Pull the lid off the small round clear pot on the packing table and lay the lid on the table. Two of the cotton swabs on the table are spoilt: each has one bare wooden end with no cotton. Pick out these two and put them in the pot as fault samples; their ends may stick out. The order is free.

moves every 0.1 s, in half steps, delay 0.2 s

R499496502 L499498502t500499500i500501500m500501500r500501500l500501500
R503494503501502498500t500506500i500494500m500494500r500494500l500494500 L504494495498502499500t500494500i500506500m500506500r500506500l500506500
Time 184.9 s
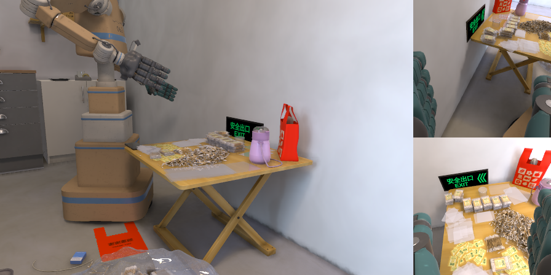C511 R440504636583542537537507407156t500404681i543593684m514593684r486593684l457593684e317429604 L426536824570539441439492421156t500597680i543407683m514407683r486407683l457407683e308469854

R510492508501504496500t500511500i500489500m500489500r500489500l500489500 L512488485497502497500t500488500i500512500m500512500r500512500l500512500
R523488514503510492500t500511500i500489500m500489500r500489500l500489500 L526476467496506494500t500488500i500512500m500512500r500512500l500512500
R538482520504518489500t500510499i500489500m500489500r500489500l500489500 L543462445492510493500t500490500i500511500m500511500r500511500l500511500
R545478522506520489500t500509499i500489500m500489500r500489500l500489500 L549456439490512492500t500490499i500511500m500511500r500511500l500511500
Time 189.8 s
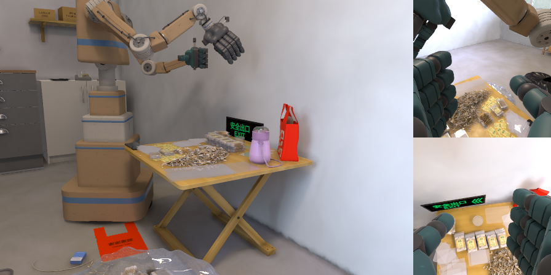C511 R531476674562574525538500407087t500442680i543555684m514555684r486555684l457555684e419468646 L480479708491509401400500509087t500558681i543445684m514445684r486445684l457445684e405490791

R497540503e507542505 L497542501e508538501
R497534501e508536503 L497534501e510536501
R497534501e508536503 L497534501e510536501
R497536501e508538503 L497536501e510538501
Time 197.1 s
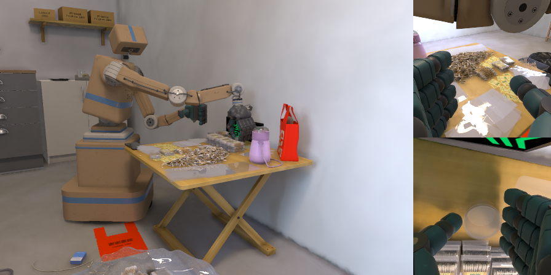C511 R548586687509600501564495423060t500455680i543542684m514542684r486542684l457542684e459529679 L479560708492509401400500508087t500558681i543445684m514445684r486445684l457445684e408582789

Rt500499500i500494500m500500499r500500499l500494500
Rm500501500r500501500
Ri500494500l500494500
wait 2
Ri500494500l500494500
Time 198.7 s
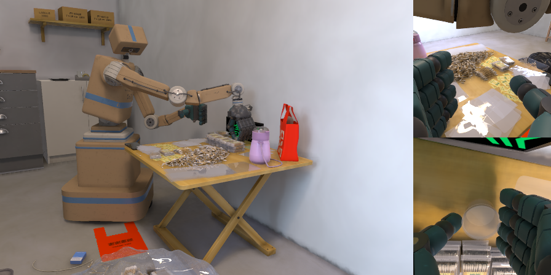C511 R548586687509600501564495423054t500456680i543536684m514536684r486536684l457536684e459529679 L479560708492509401400500508087t500558681i543445684m514445684r486445684l457445684e408582789

Rt500520496m500490498r500490498
hold
hold
R492480499501502496500
R491462497505502493500
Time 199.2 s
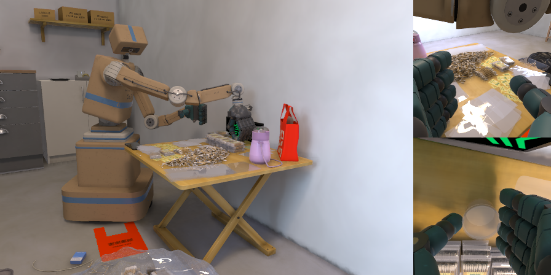C511 R548586687509600501564495423053t500457680i543536684m514536684r486536684l457536684e459529679 L479560708492509401400500508087t500558681i543445684m514445684r486445684l457445684e408582789

R486434493510504489500
R480412491516506484500
R467404486523510483500
R455410482529516483500
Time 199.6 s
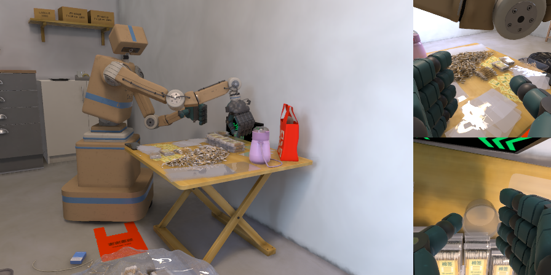C511 R547576686516599506562494422053t500457680i543536684m514536684r486536684l457536684e457534674 L479560708492509401400500509087t500558681i543445684m514445684r486445684l457445684e408582789

R444430478536522489500
R438450478538524494500
R431462480540524499500
R423466484542522502500
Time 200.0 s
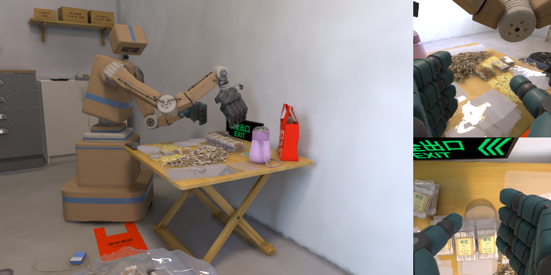C511 R537559682530592524550506414053t500457680i543536684m514536684r486536684l457536684e449541656 L479559708491509401400500509087t500558681i543445684m514445684r486445684l457445684e408582789

R418466486542522508500
R413466489542520515500
R411464494540516518500
R408464495538514524500
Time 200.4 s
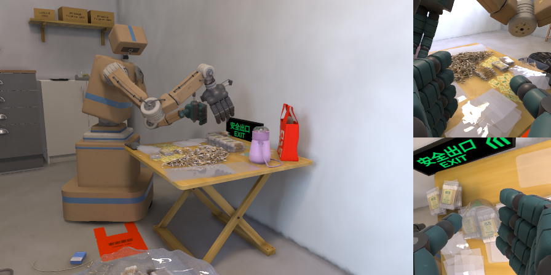C511 R517551679534582547531537412053t500457680i543536684m514536684r486536684l457536684e429542627 L479559708491509401400500509087t500558681i543445684m514445684r486445684l457445684e408582789

R411466499536514530500
R416468502533512533500
R420472506530510536500
R423476509527508533500
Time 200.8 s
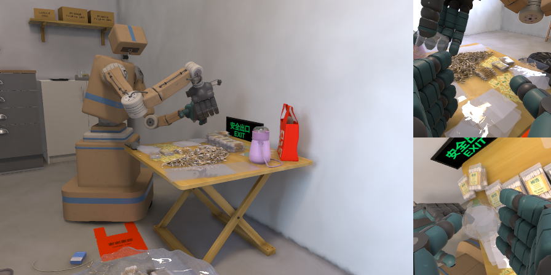C511 R498544679525573564512563423053t500457680i543536684m514536684r486536684l457536684e412532610 L479560708491509401400500509087t500558681i543445684m514445684r486445684l457445684e408582789

R433488515519506524500
R448502520512502515500
R459510526507500509500
R465514528
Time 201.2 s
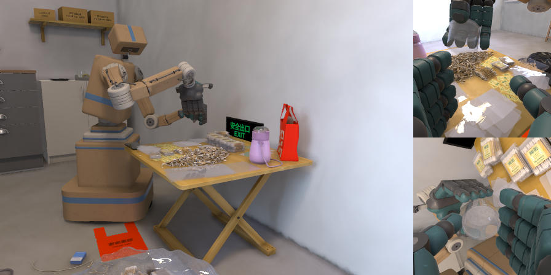C511 R485542682516567572496574432053t500457680i543536684m514536684r486536684l457536684e403524603 L479559708491509401400500509087t500558681i543445684m514445684r486445684l457445684e408582790

R470514525501500503500
R478512520
R488506511
hold
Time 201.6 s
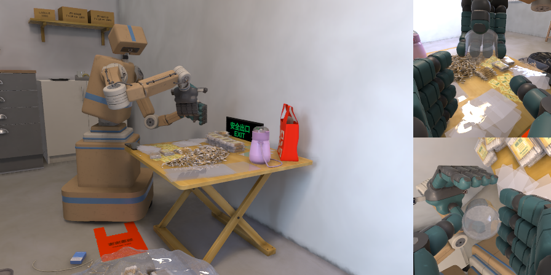C511 R478546688513566574494575434053t500457680i543536684m514536684r486536684l457536684e398524602 L479560708492509401400500509087t500558681i543445684m514445684r486445684l457445684e408582790

hold
R498504512 Lt500498500i500502500m500502500r500502500l500502500
R501516528 Lt500495500i500508500m500508500r500508500l500508500
R504532548 Li500510500m500510500r500510500l500510500
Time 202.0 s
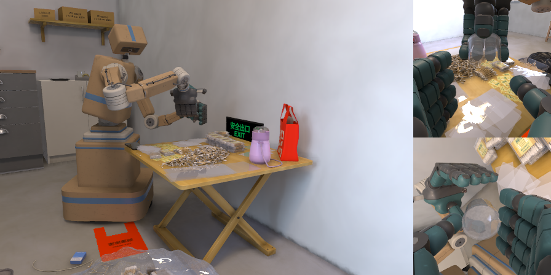C511 R477547689513566574494575434053t500457680i543536684m514536684r486536684l457536684e398525602 L479559708492509401400500508087t500558681i543445684m514445684r486445684l457445684e408582789

R504542561 Lt500495500i500505500m500505500r500505500l500505500
R503528546 Lt500495500i500504500m500504500r500504500l500504500
R502508520 Lt500495500
R499494497 Lt500499500i500501500m500501500r500501500l500501500
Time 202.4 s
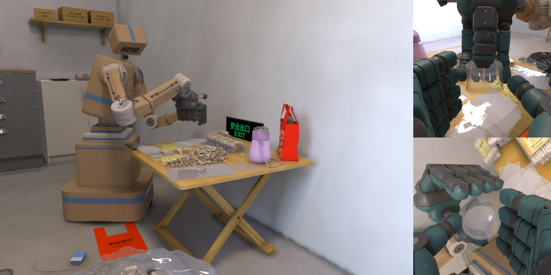C511 R479556700513566574494575435053t500457680i543536684m514536684r486536684l457536684e404546614 L479560708492509401400500508074t500553681i543453684m514453684r486453684l457453684e408582789

R496486486 Lt500496499i500503499m500503499r500503499l500503499
Lt500498500i500501500m500501500r500501500l500501500
R497494497 Lt500497500i500501500m500501500r500501500l500501500
Lt500499500i500499500m500499500r500499500l500499500
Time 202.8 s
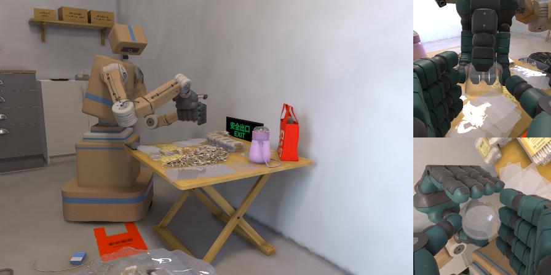C511 R478554699513566574494575434053t500457680i543536684m514536684r486536684l457536684e404545613 L479559708492509401400500508069t500550680i543455684m514455684r486455684l457455684e408582789

Lt500499500
hold
hold
R498496499
L498494499
R498496499
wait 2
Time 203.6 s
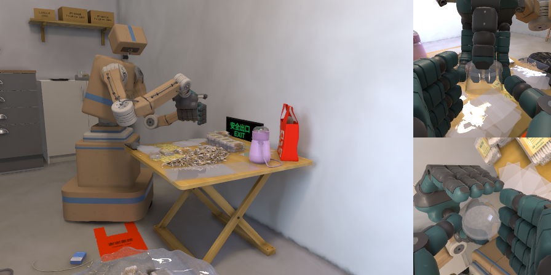C511 R478554699513566574494575434053t500457680i543536684m514536684r486536684l457536684e404544612 L479559708492509401400500508068t500549680i543455684m514455684r486455684l457455684e408582789

Lt500497500i500503500m500503500r500503500l500503500
Lt500495500i500505500m500505500r500505500l500505500
Lt500495500i500505500m500505500r500505500l500505500
Lt500495500i500505500m500505500r500505500l500505500
Lt500495500i500505500m500505500r500505500l500505500
Lt500499500i500505500m500505500r500505500l500505500
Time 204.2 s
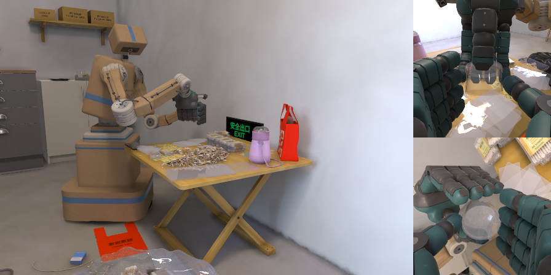C511 R478554698513566574494575434053t500457680i543536684m514536684r486536684l457536684e404544612 L479559708492509401400500508062t500546680i543458684m514458684r486458684l457458684e408582789

Lt500501500i500505500m500505500r500505500l500505500
Lt500501500i500505500m500505500r500505500l500505500
Li500505500m500505500r500505500l500505500
Li500505500m500499500r500501500l500505500
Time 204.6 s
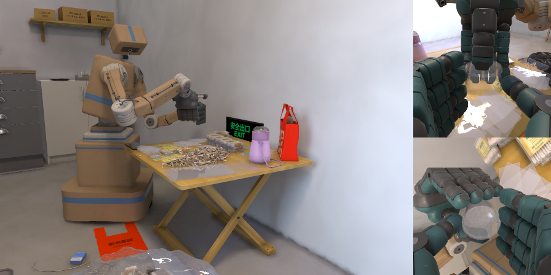C511 R478554698513566574494575434053t500457680i543536684m514536684r486536684l457536684e404544612 L479559708492509401400500509054t500544681i543464684m514464684r486464684l457464684e408582789

Li500506500r500499500l500506500
Lm500498500
hold
Li500506500l500506500
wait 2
Li500507499l500507499
Lt500495499i500503499m500503499r500503499l500503499
Lt500488497i500506498m500506498r500506498l500506498
Lt500480496i500509498m500509498r500509498l500509498
Lt500479496i500510498m500510498r500510498l500510498
Lt500480496
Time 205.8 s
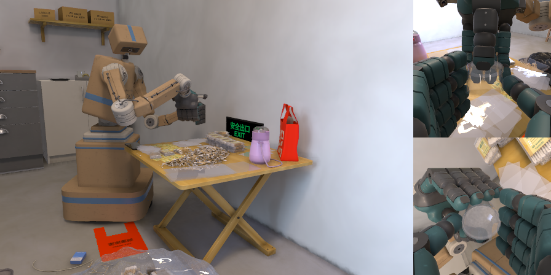C511 R478554698513566574494575434053t500457680i543536684m514536684r486536684l457536684e404544612 L479559708492509401400500508051t500545680i543468684m514468684r486468684l457468684e408582789

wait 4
R499500504
R500502506
R499502510 L497496501
R500504513
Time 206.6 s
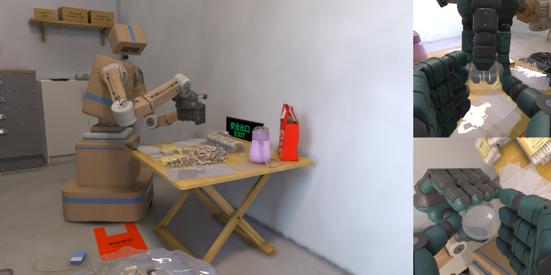C511 R478555699513566574494575434053t500457680i543536684m514536684r486536684l457536684e404544612 L479559708492509401400500508049t500543680i543468684m514468684r486468684l457468684e408582789

R500506513
R501508515
R500514525
R500522536
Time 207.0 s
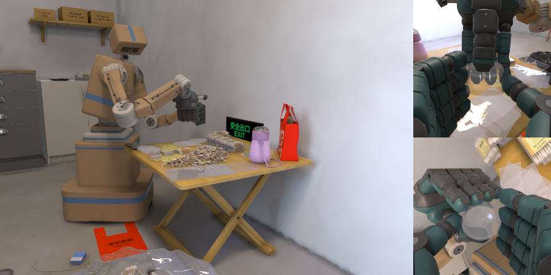C511 R478556700513566574494575434053t500457680i543536684m514536684r486536684l457536684e404546614 L480560709492510401400500508049t500543680i543468684m514468684r486468684l457468684e408582790

R501524539501500498500
R501522539
R500516532
R499510527
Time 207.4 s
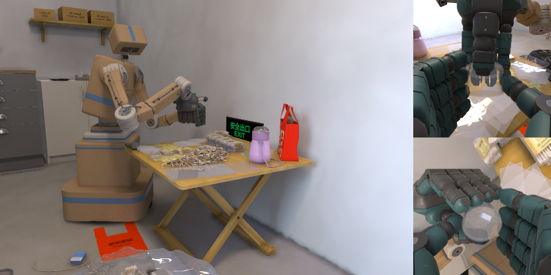C511 R479559704514566574494575434051t500459679i543536683m514536683r486536683l457536683e406553619 L480562711492511401400499508049t500543680i543468684m514468684r486468684l457468684e408582792

hold
hold
R498504516
R497498509
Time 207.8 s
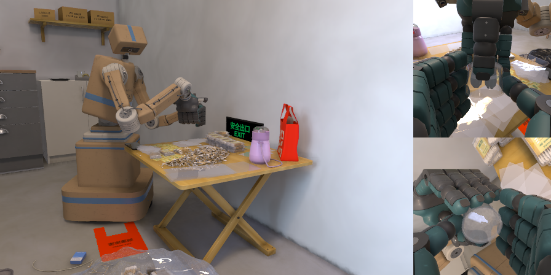C511 R479560704514567573494574434051t500459679i543536683m514536683r486536684l457536683e406554620 L480563711492512401400499508049t500543679i543468684m514468684r486468684l457468684e408582793

R497492501
R498488495
R498488495
R497490497
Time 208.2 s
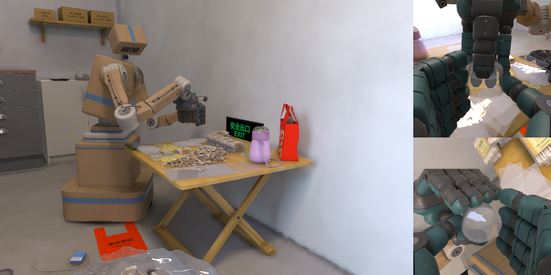C511 R479558702514566573494575434051t500459679i543536683m514536683r486536684l457536683e405551617 L480561710492511401400500508049t500543679i543468684m514468684r486468684l457468684e409582791

R497492501
hold
hold
Rt500514498i500493499m500493499r500493499l500493499
